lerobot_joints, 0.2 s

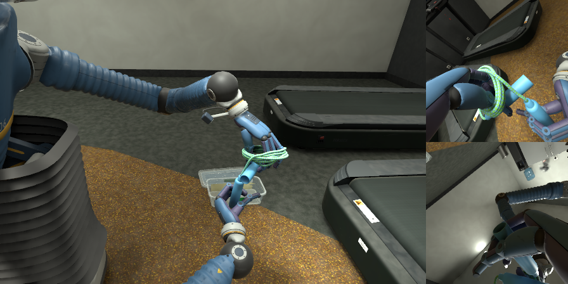R joints 53 29 -40 97 -39 48 -6, 775 21 468, 64 73 22, -76 63 13, 18, tips 19 -4 142, 19 30 123, 4 27 112, -9 24 107. L joints 88 30 -56 113 46 -80 33, 786 -3 574, 7 -5 -100, -82 57 -8, 24, tips 18 -28 145, 26 -67 142, 7 -66 142, -8 -103 138. Torso joints 22. Camera 586 -652 1001, 11 87 -47, 99 -11 4
{"right_j1.pos": 52.8, "right_j2.pos": 29.3, "right_j3.pos": -40.3, "right_j4.pos": 96.8, "right_j5.pos": -38.9, "right_j6.pos": 48.0, "right_j7.pos": -6.5, "right_grip.pos": 15, "right_thumb_x.pos": 18.6, "right_thumb_y.pos": -4.3, "right_thumb_z.pos": 142.4, "right_index_x.pos": 18.5, "right_index_y.pos": 29.9, "right_index_z.pos": 123.2, "right_middle_x.pos": 4.5, "right_middle_y.pos": 26.5, "right_middle_z.pos": 111.9, "right_ring_x.pos": -8.8, "right_ring_y.pos": 24.1, "right_ring_z.pos": 106.6, "left_j1.pos": 87.6, "left_j2.pos": 29.8, "left_j3.pos": -56.1, "left_j4.pos": 113.1, "left_j5.pos": 46.2, "left_j6.pos": -79.7, "left_j7.pos": 32.8, "left_grip.pos": 20, "left_thumb_x.pos": 17.5, "left_thumb_y.pos": -27.8, "left_thumb_z.pos": 145.2, "left_index_x.pos": 26.1, "left_index_y.pos": -66.6, "left_index_z.pos": 141.8, "left_middle_x.pos": 6.8, "left_middle_y.pos": -66.5, "left_middle_z.pos": 142.1, "left_ring_x.pos": -8.5, "left_ring_y.pos": -102.7, "left_ring_z.pos": 138.3, "t1.pos": 22.2}

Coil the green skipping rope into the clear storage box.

{"right_j1.pos": 52.7, "right_j2.pos": 29.2, "right_j3.pos": -40.3, "right_j4.pos": 96.7, "right_j5.pos": -38.9, "right_j6.pos": 48.0, "right_j7.pos": -6.6, "right_grip.pos": 9, "right_thumb_x.pos": 15.6, "right_thumb_y.pos": 3.7, "right_thumb_z.pos": 143.4, "right_index_x.pos": 18.8, "right_index_y.pos": 31.6, "right_index_z.pos": 126.3, "right_middle_x.pos": 3.7, "right_middle_y.pos": 26.4, "right_middle_z.pos": 112.2, "right_ring_x.pos": -8.7, "right_ring_y.pos": 24.4, "right_ring_z.pos": 106.5, "left_j1.pos": 87.7, "left_j2.pos": 29.8, "left_j3.pos": -56.0, "left_j4.pos": 113.0, "left_j5.pos": 46.6, "left_j6.pos": -80.0, "left_j7.pos": 32.8, "left_grip.pos": 8, "left_thumb_x.pos": 20.7, "left_thumb_y.pos": -55.3, "left_thumb_z.pos": 142.1, "left_index_x.pos": 23.2, "left_index_y.pos": -51.3, "left_index_z.pos": 136.4, "left_middle_x.pos": 6.0, "left_middle_y.pos": -53.2, "left_middle_z.pos": 137.6, "left_ring_x.pos": -10.5, "left_ring_y.pos": -105.7, "left_ring_z.pos": 137.6, "t1.pos": 22.3}
